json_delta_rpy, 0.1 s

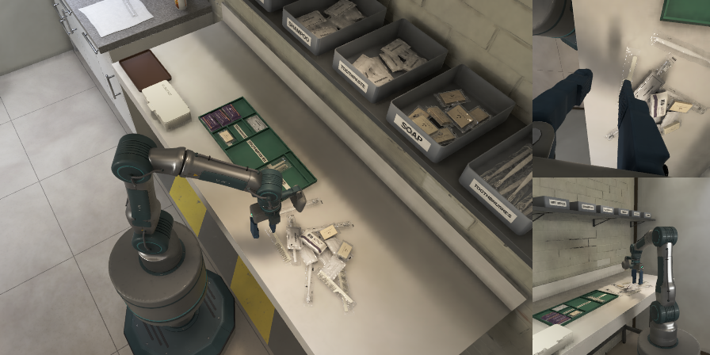R 358 -233 101, 3 0 -100, 98 -19 3, 45. Base. Camera -61 -843 1422, 32 49 -81, 84 -55 0

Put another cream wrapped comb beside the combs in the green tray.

{"arm": {"position": {"x": 10.7, "y": 1.2, "z": -17.0}, "rotation": {"roll": -0.4, "pitch": -0.9, "yaw": 1.4}, "grip": 0.48}}
